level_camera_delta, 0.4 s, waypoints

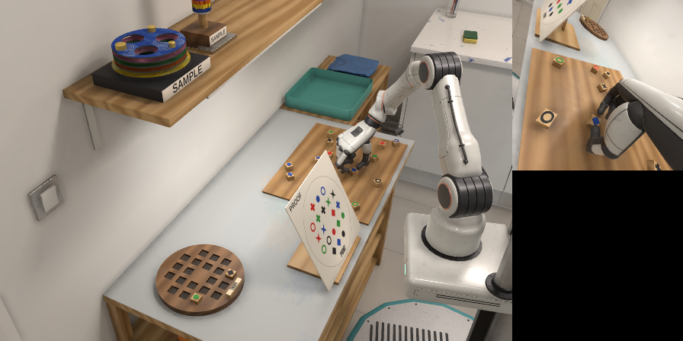R 347 1186 1569, 0 100 1, -92 1 -39, 16, tips 24 39 155, 24 91 157, 9 62 105, -14 58 94, -30 55 85. Base. Camera 1971, -1 60 80, 100 2 0

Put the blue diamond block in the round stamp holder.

R500501500500500500492t500505500i502491500m500500500r500500500l500500499 B500500500
